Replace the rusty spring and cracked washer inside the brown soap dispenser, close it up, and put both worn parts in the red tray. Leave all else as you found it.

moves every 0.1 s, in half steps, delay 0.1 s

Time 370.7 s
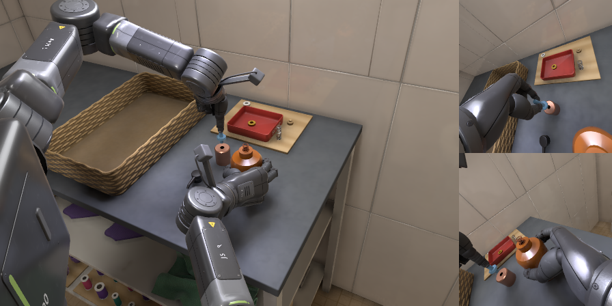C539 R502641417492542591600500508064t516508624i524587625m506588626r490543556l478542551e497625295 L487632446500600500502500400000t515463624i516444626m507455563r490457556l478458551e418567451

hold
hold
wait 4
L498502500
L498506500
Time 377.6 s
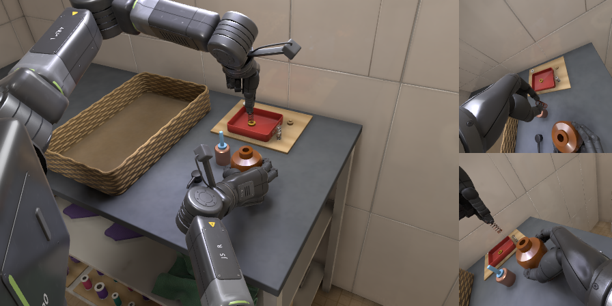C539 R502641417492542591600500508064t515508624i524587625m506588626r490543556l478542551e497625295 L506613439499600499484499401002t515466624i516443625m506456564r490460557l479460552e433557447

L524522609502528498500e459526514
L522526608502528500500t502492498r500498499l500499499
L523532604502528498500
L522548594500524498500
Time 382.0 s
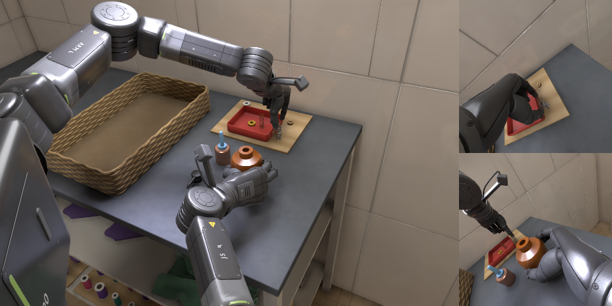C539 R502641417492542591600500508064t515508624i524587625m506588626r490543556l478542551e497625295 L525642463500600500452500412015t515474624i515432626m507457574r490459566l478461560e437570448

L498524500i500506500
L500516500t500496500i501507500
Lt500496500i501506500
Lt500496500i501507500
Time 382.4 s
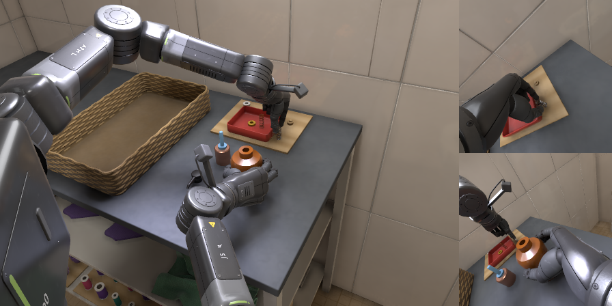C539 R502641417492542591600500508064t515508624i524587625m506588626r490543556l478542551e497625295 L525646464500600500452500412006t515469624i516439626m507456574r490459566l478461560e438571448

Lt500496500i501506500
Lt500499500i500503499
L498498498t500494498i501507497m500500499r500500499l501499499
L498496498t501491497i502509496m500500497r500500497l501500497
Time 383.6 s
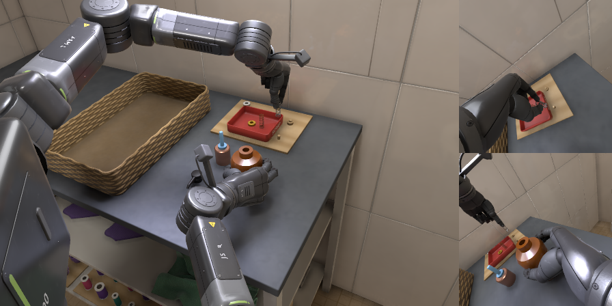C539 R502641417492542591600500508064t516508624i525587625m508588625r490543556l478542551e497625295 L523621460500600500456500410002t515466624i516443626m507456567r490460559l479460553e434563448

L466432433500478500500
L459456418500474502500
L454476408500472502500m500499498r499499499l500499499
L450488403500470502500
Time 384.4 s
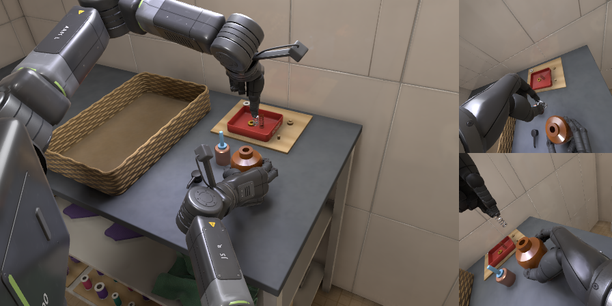C539 R502641417492542591600500508064t516508624i525587625m508588625r490543556l478542551e497625295 L507610428501600501491501400002t515466624i516443626m507455563r490458556l478459551e438556445

L471514443498482502500e524476482
L481526462500488502500e521486486
L492528481500494502500
L497522492
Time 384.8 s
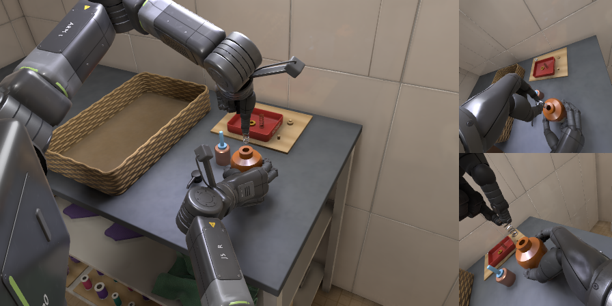C539 R502641417492542591600500508064t516508624i525587625m508588625r490543556l478542551e497625295 L502614418500600501502501400002t515466624i516443626m507455563r490458556l478459551e443552442

L498512496
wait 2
L498498498
hold
Rt503548486m498474494
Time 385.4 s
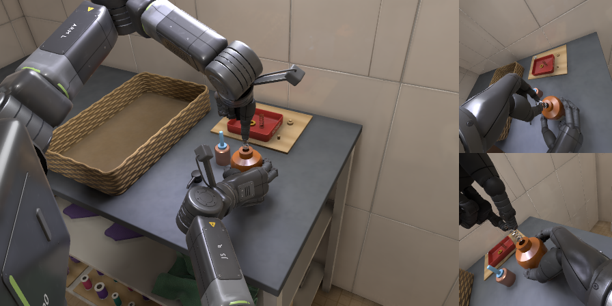C539 R502641417492542591600500508064t516508624i525587625m507588625r490543556l478542551e497625295 L502616418500600500502500400002t515466624i516443626m507455563r490458556l478459551e444553442

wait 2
L496500498501500490500
L492502499502500482500
L488504499502500476500
L486504499502500474500
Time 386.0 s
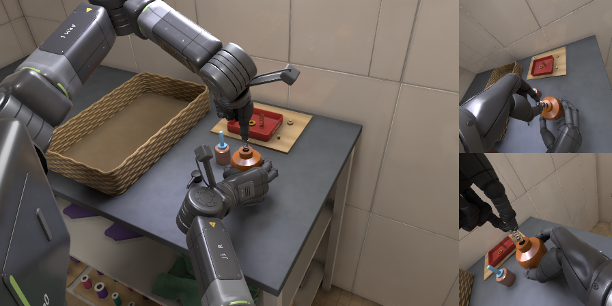C539 R502641417492542591600500508064t516508624i525587625m506588625r490543556l478542551e497625295 L502617418506600501502500400002t515466624i516443626m507455563r490458556l478459551e442554443

L490504499502500480500
L494502499501500486500
L496502498
L496502498
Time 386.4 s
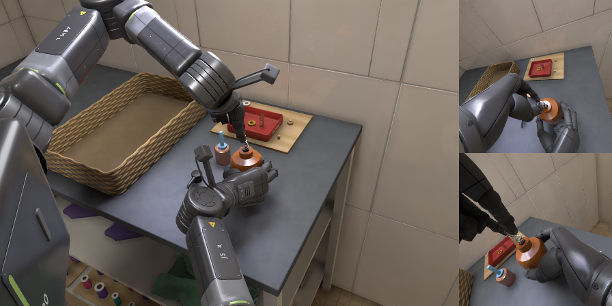C539 R502641417492542591600500508064t516508624i524587625m506588625r490543556l478542551e497625295 L500618418520598502503502400002t515466624i516443626m507455563r490458556l478459551e437557445

L496502498
L496500498
L496500498500498502500
L498500498500498504500
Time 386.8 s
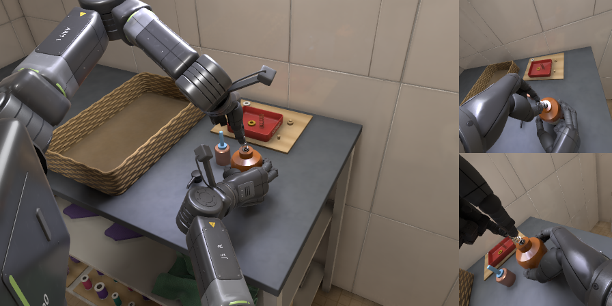C539 R502641417492542591600500508064t516508624i524587625m506588625r490543556l478542551e497625295 L500619418521598502502502400002t515466624i516443626m507455563r490458556l478459551e437557446

L502500498501500506500
L504500498501500508500
L502500498499500506500
hold
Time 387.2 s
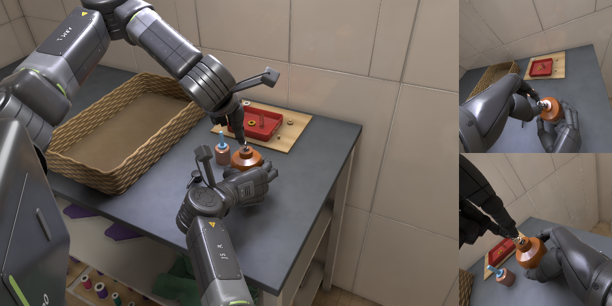C539 R502641417492542591600500508064t516508624i524587625m506588625r490543556l478542551e497625295 L500619418516599502503502400002t515466624i516443626m507455563r490458556l478459551e439557445

hold
hold
L506506497501500512500
L512516497500500522500
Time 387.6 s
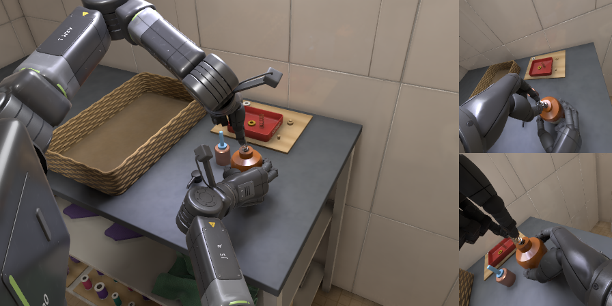C539 R502641417492542591600500508064t516508624i524587625m506588625r490543556l478542551e497625295 L500619418516599502503501400002t515466624i516443626m507455563r490458556l478459551e439557445

L514522497500500522500e533494485
L508520499501500514500
L502516498501500508500
L500510498
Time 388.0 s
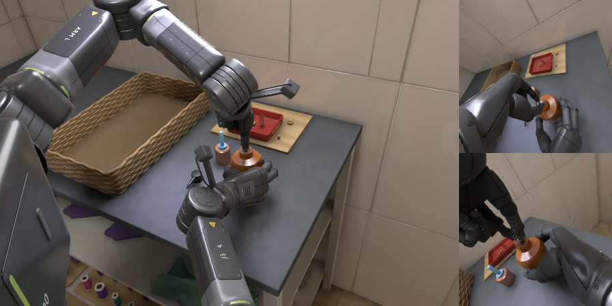C539 R502641417492542591600500508064t516508624i524587625m506588625r490543556l478542551e497625295 L502623418503600502503502400002t515466624i516443626m507455563r490458556l478459551e445556442

L500504498500500502500
hold
hold
hold
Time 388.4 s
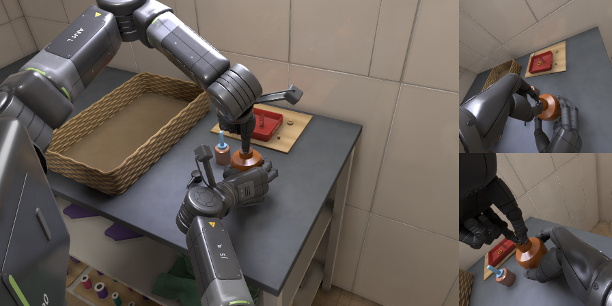C539 R502641417492542591600500508064t516508624i524587625m506588625r490543556l478542551e497625295 L502625418500600502503502400002t515466624i516443626m507455563r490458556l478459551e447557442

L498498498500506500500t501496499i501505499
L498498498500510500500t500499500i500501500
L498498498500508500500t500501500i500499500
Lt500502500i500499500
Lt500502500i500498500
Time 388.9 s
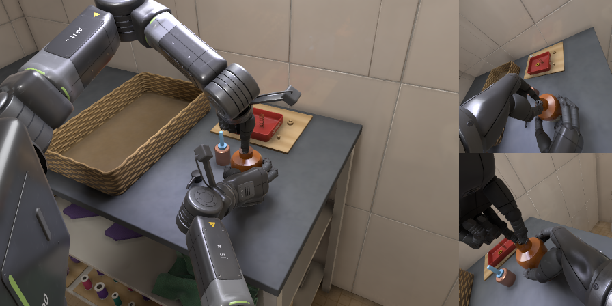C539 R502641417492542591600500508064t516508624i524587625m506588625r490543556l478542551e497625295 L502625418500600502498502400004t515468624i516442626m507455563r490458556l478459551e445557442

L500494498t500503500i500497500
L500480496t500507500i499491499m500502503r500502502l500501502
L498464498t500506500m500502505r500502506l501503503
L493456507t500503500m500501507l501502505
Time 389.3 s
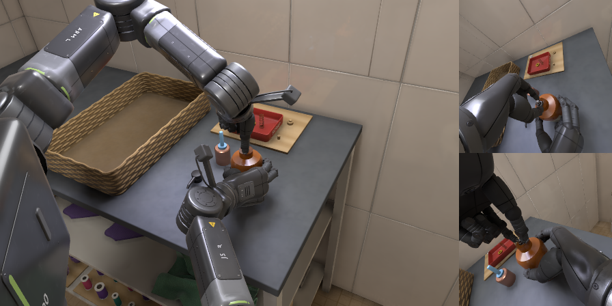C539 R502641417492542591600500508064t516508624i524587625m506588625r490543556l478542551e497625295 L502624418500600502498502400009t515471624i516438626m507456564r490459557l478459552e445556442

L486460523500498500500l500500504
L474474546r500500502l500500503
L464490567500496500500m499500502r500500502e427514530
L457502582498496500500m499500502r500500502l501500502e411524532
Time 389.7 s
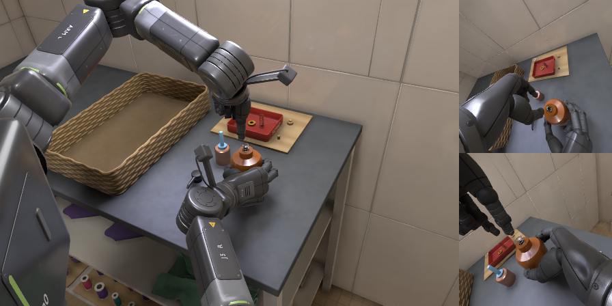C539 R502641417492542591600500508064t516508624i524587625m506588625r490543556l478542551e497625295 L498617425501600502499502400015t515474624i515432625m507457570r490460563l478461557e434556446

L454508586498496500500m500500502r500500502
L457524576m500500502r500500502l501500502
L467540557500498502500m500500502l500500501
L481550534m500499502
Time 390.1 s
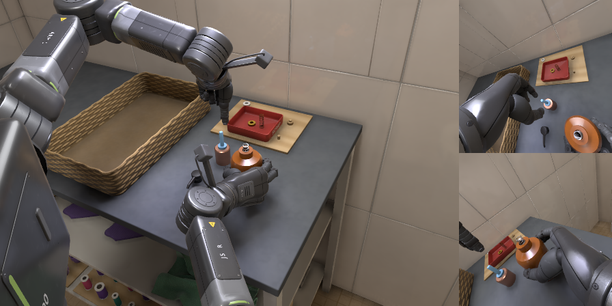C539 R502641417492542591600500508064t516508624i524587625m506588625r490543556l478542551e497625295 L489620442501600500501500400015t515474624i515432625m506457573r490460565l479461559e419564451

L490548517502498500500
L495538506
L500524500
L500512498
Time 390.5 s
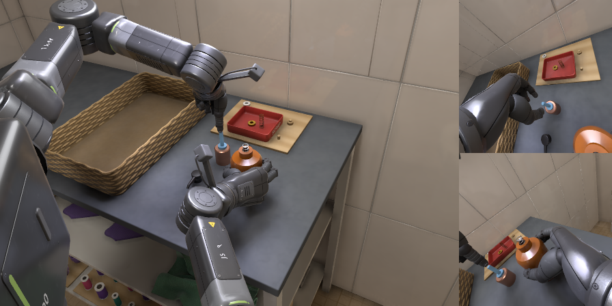C539 R502641417492542591600500508064t516508624i524587625m506588625r490543556l478542551e497625295 L487629445500600500502500400015t515474624i515432625m506456574r490460566l478461560e417567451

hold
hold
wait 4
L502498498
hold
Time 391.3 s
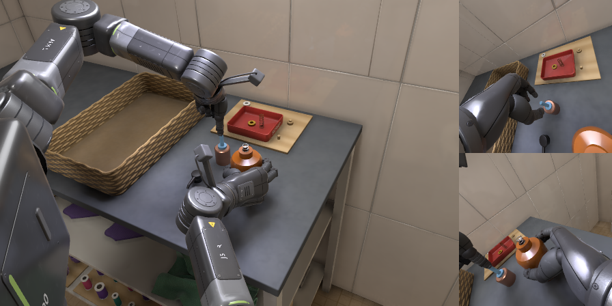C539 R502641417492542591600500508064t516508624i524587625m506588625r490543556l478542551e497625295 L487631445500600500502500400015t515474624i515432625m506456574r490460566l478461560e418567451

hold
hold
L500516498t500497500i500502500
L500532500t500495500i500504500
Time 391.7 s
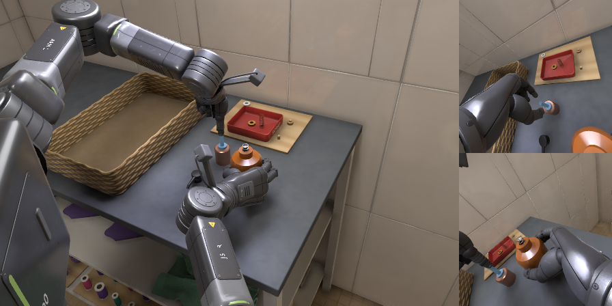C539 R502641417492542591600500508064t516508624i524587625m506588625r490543556l478542551e497625295 L488631445500600500502500400015t515474624i515432625m506456574r490460566l478461560e418567451

L500536502i500504500
L500526500t500496500i500504500
L500514500t500496500i500504500
L498504498t500496500i501504500
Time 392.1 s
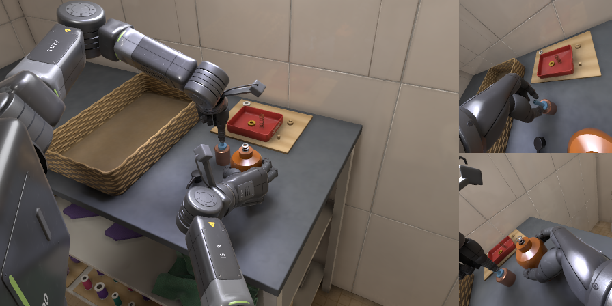C539 R502641417492542591600500508064t516508624i524587625m506588625r490543556l478542551e497625295 L488638446500600500502500400008t515469624i515436625m506456574r490460566l478461560e419569451

Lt500496500i501505500
Lt500496500i501505500
Lt500496500i500504500
Lt500496500i500505500
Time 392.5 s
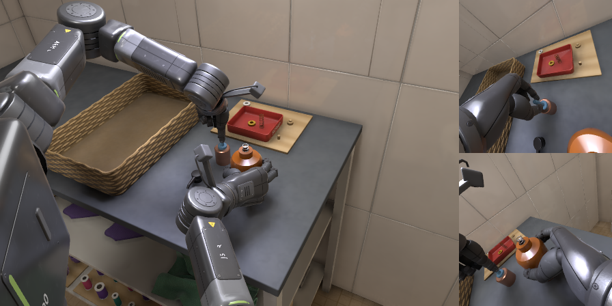C539 R502641417492542591600500508064t516508624i524587625m506588625r490543556l478542551e497625295 L488638446500600500502500400000t515464625i516442626m506456574r490460566l478461560e419569451

Lt500497499i500503499
L500494498t500495498i501506498m500500497r500499498l501500498
L500478498t500494498r500500497
L500456498t500492498i501508498m500500497r500500497l501500497
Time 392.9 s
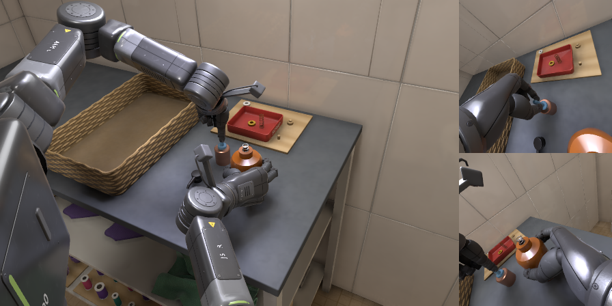C539 R502641417492542591600500508064t516508624i524587625m506588625r490543556l478542551e497625295 L488638446500600500502500400000t515464624i516443625m506456573r490460565l479461559e419569451

L500430496t501492498m500500497r500500497
L503408494m500500497r500500497l500500498
L505394488t501492498m500500497r500500497l500500498
L508392481t501491497i501509497m500500497r500500497l500499498e507466495
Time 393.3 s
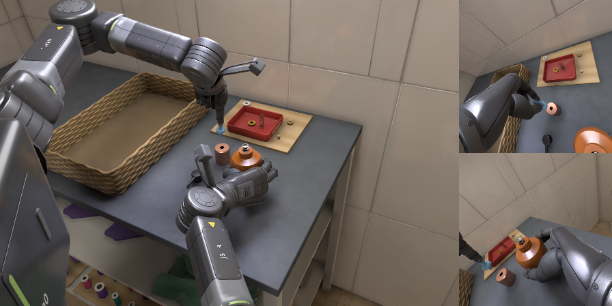C539 R502641417492542591600500508064t516508624i524587625m506588625r490543556l478542551e497625295 L488622445500600500502500400000t515463624i516443626m507456569r490460561l479461556e417567451

L515404467t501490497i502510497m500500497l501499498e523456490
L522422452m500500497r500499498l501499498e537456487
L532454437m500500497r500499498l500499498e554458483
L537480425m500500497e566458476
